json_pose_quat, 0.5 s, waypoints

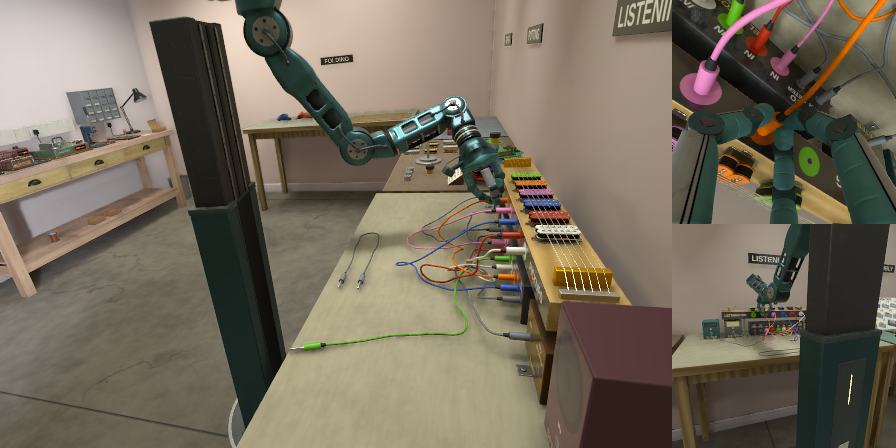R 602 -35 153, 37 -11 -92, 1 99 -11, 6, tips 0 -19 152, 6 4 151, -7 4 151. Base. Camera 345 -1006 505, -14 91 -38, 99 11 -10
{"arm": {"position": [0.602, -0.035, 0.153], "rotation": [0.190, -0.005, 0.980, -0.057], "gripper": 0.006, "thumb": [0.000, -0.019, 0.152], "index": [0.006, 0.004, 0.151], "middle": [-0.007, 0.004, 0.151]}, "base": [0.000, 0.000, 0.000]}

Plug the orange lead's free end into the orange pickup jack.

{"arm": {"position": [0.612, -0.037, 0.153], "rotation": [0.193, -0.005, 0.980, -0.057], "gripper": 0.013, "thumb": [0.000, 0.004, 0.140], "index": [-0.018, -0.012, 0.131], "middle": [0.017, -0.011, 0.132]}}
